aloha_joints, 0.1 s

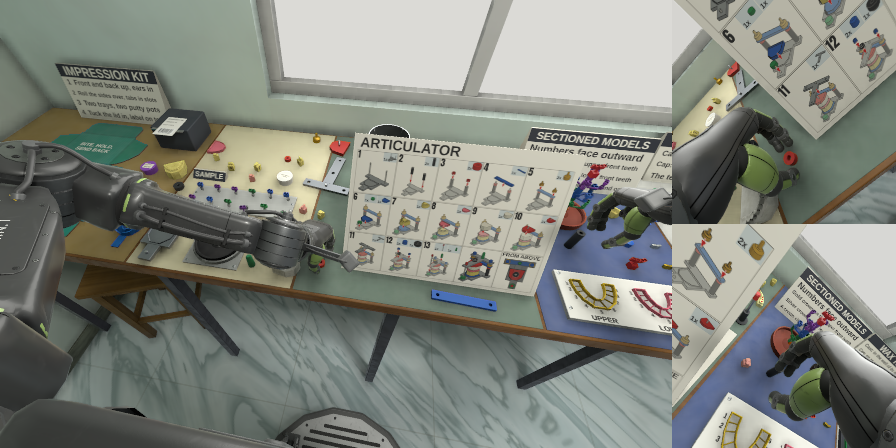R joints 99 75 -109 94 78 -44 22, 526 -430 116, 0 0 -100, 100 5 0, 27, tips 15 26 124, 24 68 125, 6 68 125, -10 40 66, -22 39 60. L joints 83 40 -112 121 31 -66 92, 435 106 19, 0 0 -100, -99 16 0, 29, tips 15 -25 125, 24 -69 126, 6 -69 125, -10 -40 66, -22 -39 60. Torso joints 449. Base. Camera 99 12 563, 63 11 -77, 17 -98 0
[1.453, 0.701, -1.962, 2.117, 0.539, -1.156, 1.597, 0.30, 0.015, -0.025, 0.125, 0.024, -0.069, 0.126, 0.006, -0.069, 0.125, -0.010, -0.040, 0.066, -0.022, -0.039, 0.060, 1.721, 1.306, -1.898, 1.637, 1.363, -0.772, 0.382, 0.28, 0.015, 0.026, 0.124, 0.024, 0.068, 0.125, 0.006, 0.068, 0.125, -0.010, 0.040, 0.066, -0.022, 0.039, 0.060, 0.449, 0.000, 0.000, 0.000]

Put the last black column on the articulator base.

[1.445, 0.700, -1.963, 2.111, 0.531, -1.151, 1.599, 0.30, 0.015, -0.025, 0.125, 0.024, -0.069, 0.126, 0.007, -0.069, 0.125, -0.010, -0.040, 0.066, -0.021, -0.039, 0.059, 1.721, 1.306, -1.898, 1.637, 1.364, -0.772, 0.381, 0.28, 0.014, 0.025, 0.124, 0.024, 0.068, 0.125, 0.006, 0.068, 0.125, -0.010, 0.041, 0.066, -0.021, 0.039, 0.059, 0.449, 0.000, 0.000, 0.000]
